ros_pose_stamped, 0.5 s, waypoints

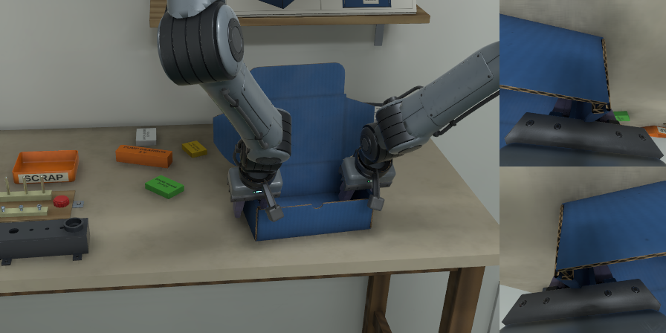R 200 -110 23, 51 2 -86, -2 100 1, 35. L 195 113 23, 50 1 -86, -3 100 -1, 35. Base. Camera -969 351 746, 87 -18 -47, -19 -98 2
right_pose: {position: {x: 0.2004, y: -0.1100, z: 0.0235}, orientation: {x: -0.010, y: 0.965, z: 0.006, w: 0.262}}
right_gripper: {position: 0.0353}
left_pose: {position: {x: 0.1947, y: 0.1126, z: 0.0233}, orientation: {x: -0.015, y: 0.965, z: -0.001, w: 0.260}}
left_gripper: {position: 0.0353}
base: {forward: 0.0000, left: 0.0000, turn_left: 0.000}

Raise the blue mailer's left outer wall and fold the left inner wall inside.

right_pose: {position: {x: 0.2014, y: -0.1104, z: 0.0358}, orientation: {x: -0.010, y: 0.958, z: 0.002, w: 0.286}}
left_pose: {position: {x: 0.1962, y: 0.1133, z: 0.0367}, orientation: {x: -0.016, y: 0.959, z: 0.004, w: 0.284}}
base: {forward: -0.0001, left: 0.0001, turn_left: 0.000}
